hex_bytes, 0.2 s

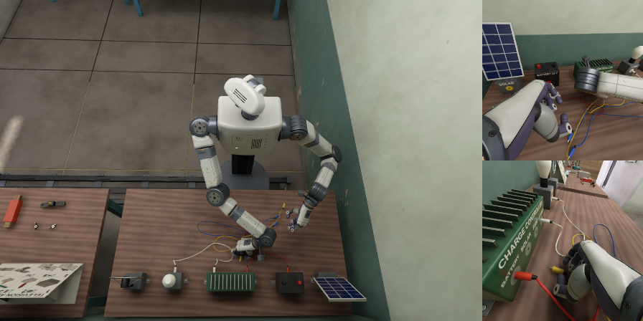R 53 1506 120, -11 89 -44, -97 0 23, 12, tips 17 28 106, 17 67 108, 6 44 74, -10 40 66, -22 39 59. L 275 1339 274, -62 78 -3, -5 0 100, 11, tips 17 -29 106, 18 -65 108, 6 -43 74, -10 -40 66, -22 -39 60. Base. Camera 1518, 3 91 41, 100 -4 0

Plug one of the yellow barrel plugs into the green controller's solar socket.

7E4802882800800800DE0800800800800800800800800800800800800800800800800800800800800800E2A800800800800800800800800800800800800800800800800800800
